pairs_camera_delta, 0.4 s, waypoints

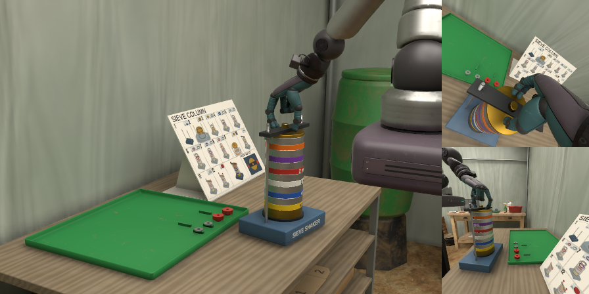R 166 -57 1399, 1 98 20, -75 -13 65, 47, tips 15 16 125, 24 78 125, 6 78 125, -10 40 66, -22 39 59. Base. Camera 551, 0 -97 -23

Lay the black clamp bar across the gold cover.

position x=-14 y=-27 z=-6 rotation rx=-0.1 ry=+1.0 rz=+0.2 grip=-1 thumb thumb_x=+0 thumb_y=+0 thumb_z=+0 index index_x=+0 index_y=+1 index_z=+0 middle middle_x=+0 middle_y=+1 middle_z=+0 ring ring_x=+0 ring_y=+0 ring_z=+0 little little_x=+1 little_y=+0 little_z=-1 | base forward=+0 left=+0 turn_left=+0.0
